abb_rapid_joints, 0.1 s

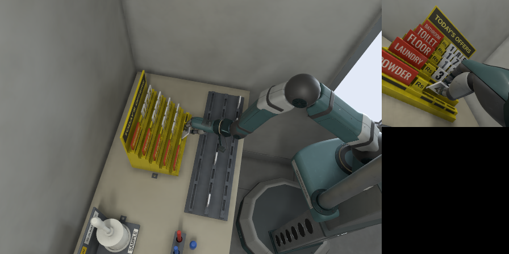R joints -58 52 112 -53 4, 379 539 75, 24 46 -85, 50 70 52, 0, tips 16 39 124, 16 55 125, 6 45 63. Torso joints 703. Base. Camera -200 691 1245, 45 -13 -88, -22 -98 3
MoveAbsJ [-57.8,52.1,112.4,-52.8,3.7], vmax, fine, tool0;
g_MoveTo 0.0;
Set_thumb [15.8,38.9,123.8];
Set_index [16.2,55.4,124.5];
Set_middle [6.5,45.4,63.4];
Set_torso [703.1];
Set_base [0.0,0.0,0.0];

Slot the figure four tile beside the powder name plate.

MoveAbsJ [-57.8,52.3,112.3,-52.9,3.7], vmax, fine, tool0;
g_MoveTo 0.5;
Set_thumb [15.9,46.7,120.5];
Set_index [17.0,47.6,121.6];
Set_middle [6.5,45.3,63.2];
